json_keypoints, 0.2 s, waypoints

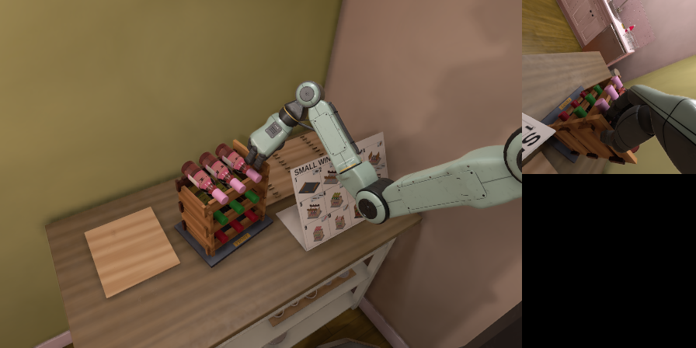R 582 319 282, 34 13 -93, -46 89 -4, 6, tips 20 44 148, 31 69 150, 7 68 149, -13 51 67. Base. Camera -182 585 1012, 68 -24 -70, -28 -96 6
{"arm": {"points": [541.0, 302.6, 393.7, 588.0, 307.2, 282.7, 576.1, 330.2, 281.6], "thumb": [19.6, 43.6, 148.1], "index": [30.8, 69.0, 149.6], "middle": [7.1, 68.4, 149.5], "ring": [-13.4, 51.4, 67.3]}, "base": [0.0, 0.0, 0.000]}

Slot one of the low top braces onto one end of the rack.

{"arm": {"points": [540.8, 302.5, 386.3, 586.5, 309.7, 275.1, 577.3, 327.4, 274.3], "thumb": [23.0, 66.7, 139.1], "index": [28.8, 56.6, 144.7], "middle": [7.0, 55.4, 142.6], "ring": [-13.4, 51.4, 67.6]}, "base": [0.0, 0.0, -0.001]}
